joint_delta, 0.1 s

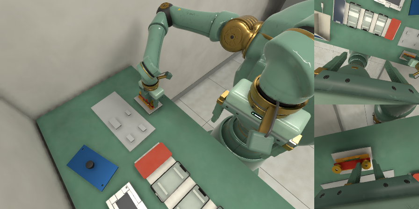R joints 25 86 -27 125 109 -97 -112, 365 -406 53, 0 0 -100, 2 100 0, 32. L joints 136 3 -94 87 160 -110 118, 409 -52 326, 0 0 -100, 0 -100 0, 110. Torso joints 260. Base. Camera 629 -62 657, -37 -44 -82, -72 69 -5

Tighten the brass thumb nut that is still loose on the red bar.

R492503507500500504207500 B500500500
